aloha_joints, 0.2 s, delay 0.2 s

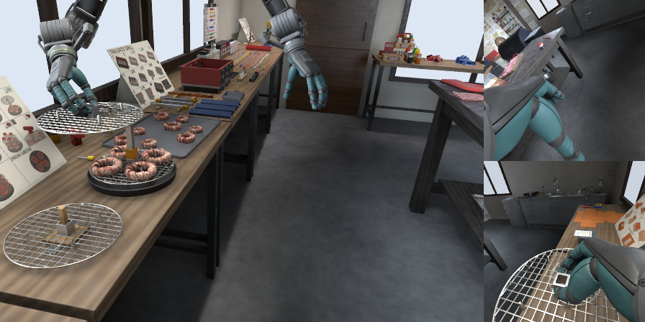R joints -33 15 36 119 41 -48 38, 380 -493 1111, 46 39 -80, 64 -77 -1, 21, tips 15 28 124, 23 64 125, 6 64 126, -10 44 55. L joints 33 18 -53 94 8 -78 53, 562 45 1103, 0 0 -100, -100 0 0, 96, tips 15 12 123, 21 -106 124, 4 -106 125, -13 -107 122. Torso joints 638. Base. Camera 1245 -740 1368, -70 58 -42, 63 78 5
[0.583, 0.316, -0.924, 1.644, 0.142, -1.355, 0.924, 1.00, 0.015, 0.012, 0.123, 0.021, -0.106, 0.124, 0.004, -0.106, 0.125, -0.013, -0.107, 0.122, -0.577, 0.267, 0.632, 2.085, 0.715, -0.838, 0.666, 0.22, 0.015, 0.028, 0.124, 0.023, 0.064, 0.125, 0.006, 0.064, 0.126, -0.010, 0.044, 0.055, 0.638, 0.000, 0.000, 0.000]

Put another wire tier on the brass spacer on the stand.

[0.583, 0.316, -0.924, 1.645, 0.140, -1.355, 0.924, 1.00, 0.015, 0.012, 0.123, 0.021, -0.106, 0.124, 0.004, -0.106, 0.125, -0.013, -0.107, 0.122, -0.888, 0.192, 0.558, 2.334, 0.598, -0.693, 0.831, 0.07, 0.017, 0.045, 0.119, 0.022, 0.055, 0.123, 0.006, 0.056, 0.122, -0.010, 0.044, 0.055, 0.638, 0.000, 0.000, 0.000]
